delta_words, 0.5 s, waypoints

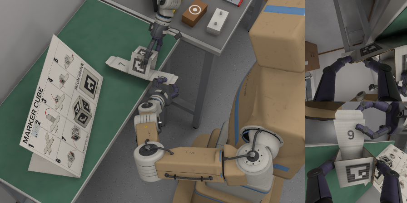R -8 1449 938, -29 77 -57, -35 -64 -68, 83, tips 0 -55 146, 0 44 146. L 63 1490 852, 32 50 80, -85 -22 48, 21, tips 0 19 146, 0 -19 147. Base. Camera 2398, 0 89 46, 100 0 0

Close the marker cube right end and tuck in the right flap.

R down 3 tipaway 0 close 15t500525499i500459489 L left 4 up 5 away 4 tipnear 7 ccw 11 tipright 17 close 1t500501500i500500500
